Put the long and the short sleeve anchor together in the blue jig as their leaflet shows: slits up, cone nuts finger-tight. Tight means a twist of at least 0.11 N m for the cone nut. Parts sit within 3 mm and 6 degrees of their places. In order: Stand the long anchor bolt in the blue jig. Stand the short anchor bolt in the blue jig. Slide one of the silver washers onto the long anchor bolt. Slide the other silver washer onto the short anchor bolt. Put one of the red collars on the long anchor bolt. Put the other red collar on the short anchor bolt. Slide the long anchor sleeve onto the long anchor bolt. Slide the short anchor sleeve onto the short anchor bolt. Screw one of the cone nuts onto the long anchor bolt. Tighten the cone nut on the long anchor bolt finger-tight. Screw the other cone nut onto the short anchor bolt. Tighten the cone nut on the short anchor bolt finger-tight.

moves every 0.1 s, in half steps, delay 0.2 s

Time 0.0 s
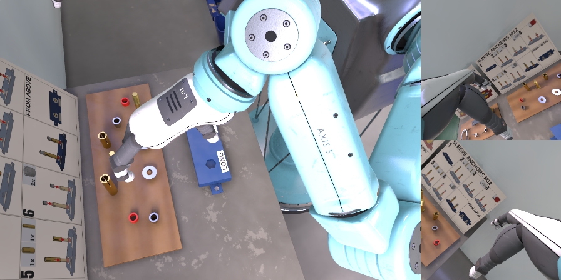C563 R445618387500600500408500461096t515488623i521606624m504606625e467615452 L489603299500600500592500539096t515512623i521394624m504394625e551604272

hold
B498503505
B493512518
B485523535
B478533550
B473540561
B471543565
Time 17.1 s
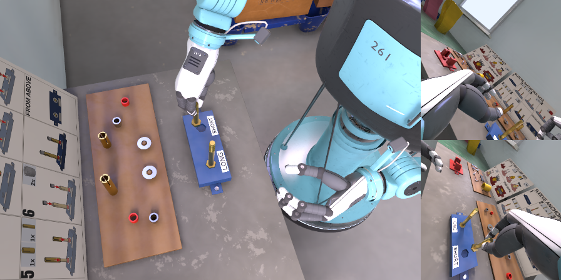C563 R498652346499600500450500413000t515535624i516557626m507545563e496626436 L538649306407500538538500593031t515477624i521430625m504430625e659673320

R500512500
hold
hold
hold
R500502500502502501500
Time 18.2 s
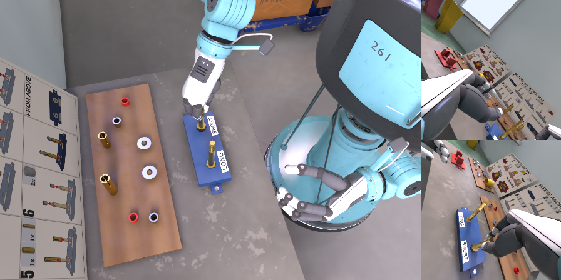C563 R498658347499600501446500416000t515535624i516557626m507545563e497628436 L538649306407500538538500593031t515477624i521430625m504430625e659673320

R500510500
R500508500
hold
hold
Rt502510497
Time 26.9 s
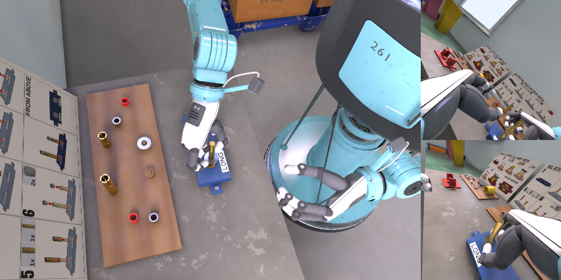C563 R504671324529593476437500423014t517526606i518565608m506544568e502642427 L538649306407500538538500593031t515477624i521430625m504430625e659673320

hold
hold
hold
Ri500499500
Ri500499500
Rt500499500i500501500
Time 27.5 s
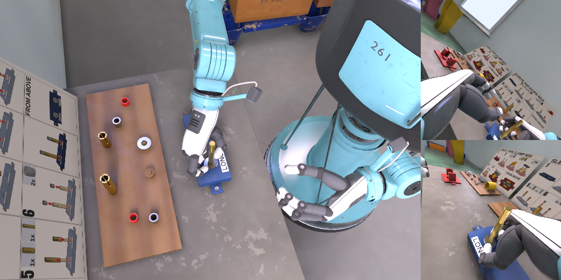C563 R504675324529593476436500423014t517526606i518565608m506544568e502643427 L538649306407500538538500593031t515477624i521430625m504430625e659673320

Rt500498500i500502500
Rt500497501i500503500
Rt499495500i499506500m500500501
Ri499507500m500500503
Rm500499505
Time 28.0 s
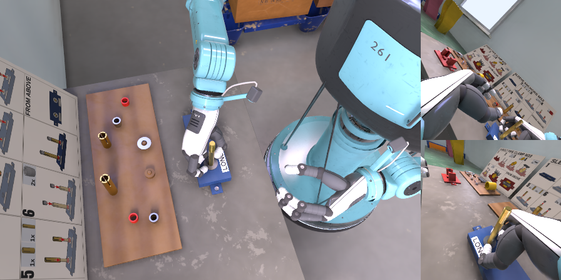C563 R504675324529593476436500423017t517524606i517567608m506544568e502643427 L538649306407500538538500593031t515477624i521430625m504430625e659673320

Rt500499500
Rm500500503
hold
R500498500
R500486500m500500501
R500466500
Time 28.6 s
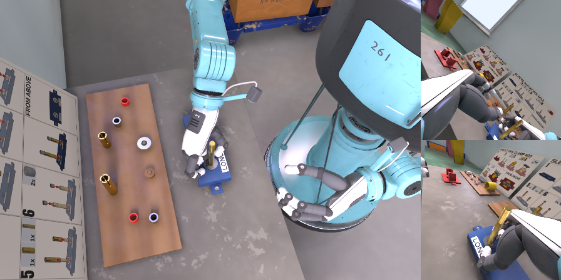C563 R504675324529593476436500423024t517520606i516573608m506544574e502642427 L538649306407500538538500593031t515477624i521430625m504430625e659673320

R500442500
R501420498
R500408500
R500402500
R492412504
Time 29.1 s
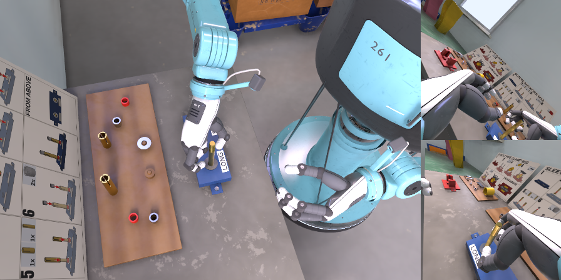C563 R504661324529593476436500423024t517520606i516573608m506544574e498637424 L538649306407500538538500593031t515477624i521430625m504430625e659673320

R474432509
R451474517500502500500
R430524522
R419558528
R415568530500502500500
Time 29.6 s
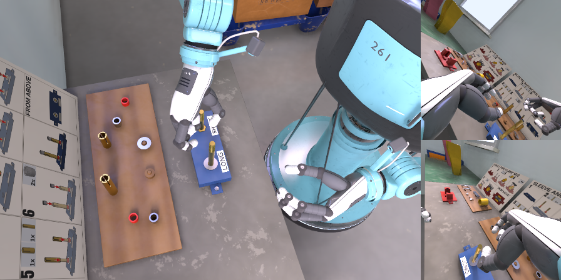C563 R495647327528593476436500423024t517520606i516573608m506544574e495631425 L538649306407500538538500593031t515477624i521430625m504430625e659673320

R416568528
R416566528500504500500e507500525
R425562525
R442552520
R466542510
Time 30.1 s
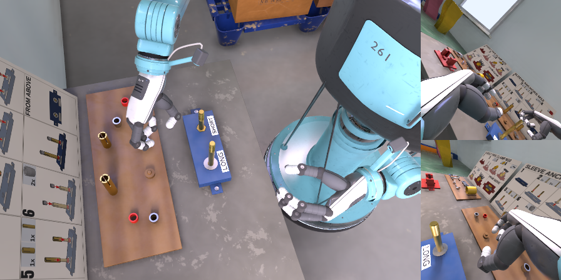C563 R474663334529593476434501424024t517520606i516573608m506544574e498632433 L538649306407500538538500593031t515477624i521430625m504430625e659673320

R485532504
R497520500
hold
R502502501
hold
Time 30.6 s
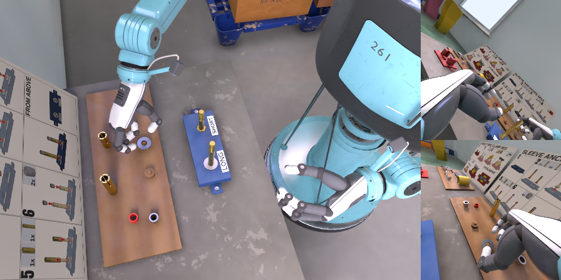C563 R468672336528593476434500425024t517520606i516573608m506544574e499634433 L538649306407500538538500593031t515477624i521430625m504430625e659673320

hold
R498518499t500505501i500495500
R498532499
R500528500i501495500
Ri501495500
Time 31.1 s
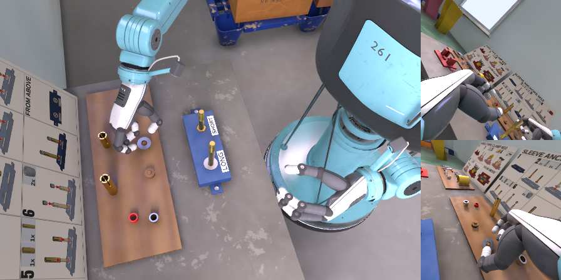C563 R468674336528593476434500425020t517522607i517571608m506544574e499635433 L538649306407500538538500593031t515477624i521430625m504430625e659673320

R500502500t501502500i501495500
Ri500495500
Ri500499500
Rt499500499i500498499m500500499
Rt499502498i500497498m500500497
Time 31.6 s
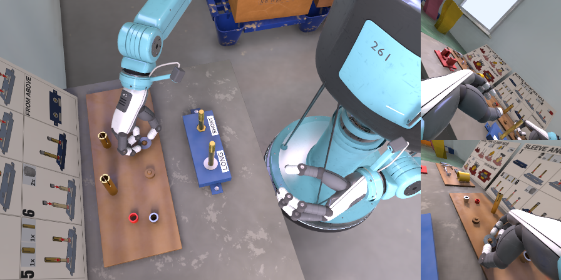C563 R468676336528593475434500425014t518526607i517565608m506544574e499636433 L538649306407500538538500593031t515477624i521430625m504430625e659673320

hold
Rt500504499i501496499m500500497
Rt500503499m500500497
R500498500t500502499i500497499m500500497
R500486500i500497499m500500497
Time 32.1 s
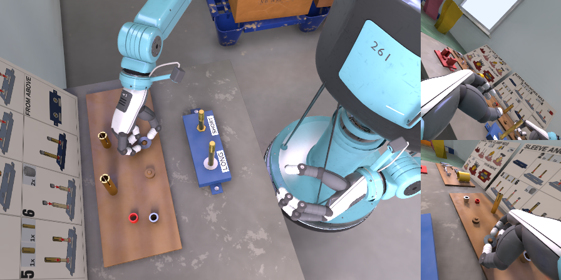C563 R468676336528593475434500425013t517526607i518565608m506544570e499636433 L538649306407500538538500593031t515477624i521430625m504430625e659673320

R504468501
R524448507
R548438515500496500500
R573438525
R591442531498494499500
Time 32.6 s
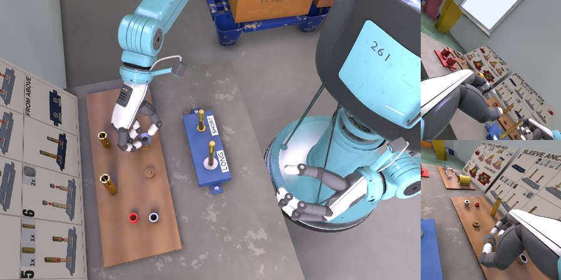C563 R472669337528593476434500425013t517527607i517565608m506544567e499632436 L538649306407500538538500593031t515477624i521430625m504430625e659673320

R597448533498494499500i501496499
R594452530498494499500i501496498
R573468522501496498500t500502499i501495498m500500499
R548490515m500501498
R524506507
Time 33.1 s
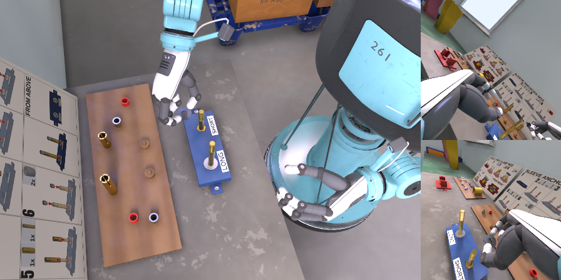C563 R495654345529593476438499422013t517527607i518565608m506544567e500624448 L538649306407500538538500593031t515477624i521430625m504430625e659673320

R508514503t500501499i500496499
R500510500m500500501
R500504500500498500500
Rm500499502
hold
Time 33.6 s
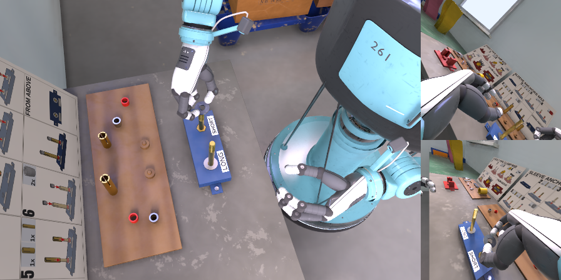C563 R499656346529593477438500421013t517527607i517565609m506544566e501624449 L538649306407500538538500593031t515477624i521430625m504430625e659673320

R498502499
R498508499
R497516500
R497518500
R498518499
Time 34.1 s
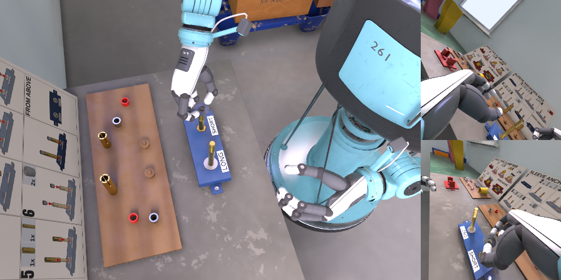C563 R499657346529593477439500421013t517527607i517565609m506544568e501625449 L538649306407500538538500593031t515477624i521430625m504430625e659673320

R501524498
R500536500
R500552500
R500560500
R500556500
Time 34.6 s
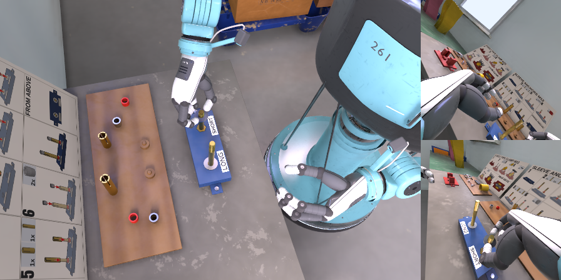C563 R499666346529593477439500421013t517527607i517565609m506544568e503628450 L538649306407500538538500593031t515477624i521430625m504430625e659673320

R500542500
R500522500
hold
R500500500
hold
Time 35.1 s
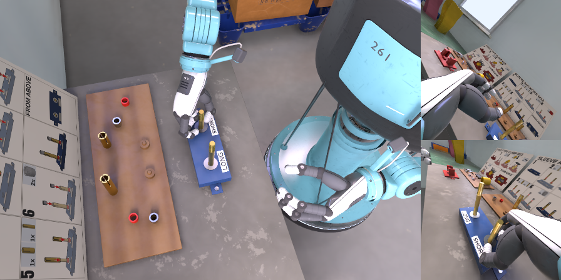C563 R499675346529593477439500421013t517527607i517565609m506544568e505631450 L538649306407500538538500593031t515477624i521430625m504430625e659673320

Ri501497498
Rt500500499i500499500
Rt500499500i500501500
Rt500498500i500502500
Rt500497501i500503500
Rt499495500i499506499m500500502
Rt499494500i499507499m500500504
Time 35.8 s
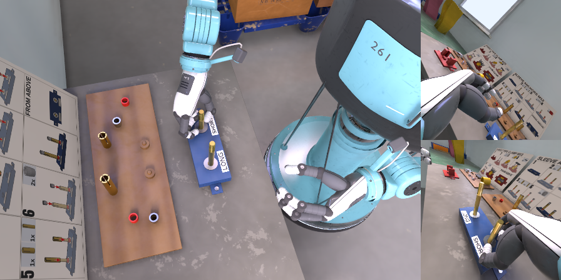C563 R499675346529593477439500421015t517525607i517566609m506544568e505631450 L538649306407500538538500593031t515477624i521430625m504430625e659673320

Rt499497499m500500505
Rt500499500m500500504
hold
Rm500500502
R500498500
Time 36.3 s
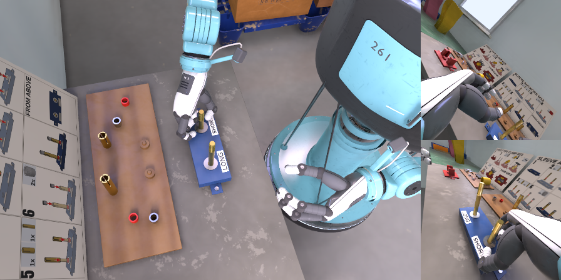C563 R499675346529593477439500421024t516520607i516573608m506543574e505631450 L538649306407500538538500593031t515477624i521430625m504430625e659673320

R500494500
R500474500
R500450500e487474501
R500424500
R500408500
R500420500
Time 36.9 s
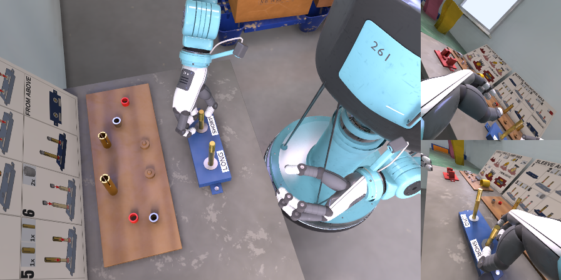C563 R499665346529593477439500421024t516520607i516573608m506543574e502627450 L538649306407500538538500593031t515477624i521430625m504430625e659673320

R500444500
R500470500
hold
hold
R500500500
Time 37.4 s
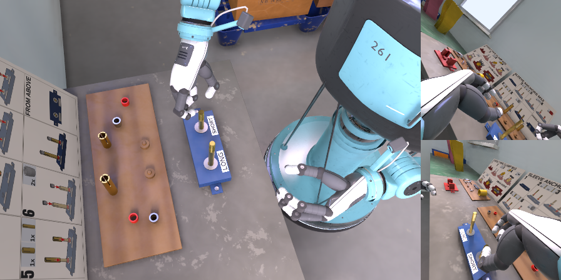C563 R499652346529593477439500421024t516520607i516574608m506543574e500623449 L538649306407500538538500593031t515477624i521430625m504430625e659673320

hold
Rt501498504i500503506m499500504
Rt502491512i501513514m499502520
Rt500479516i504525516m498522541
Rt498472512i506526510m500555545
Rt499477504i505515503m501554529
Rt499489500i504504500m502541509
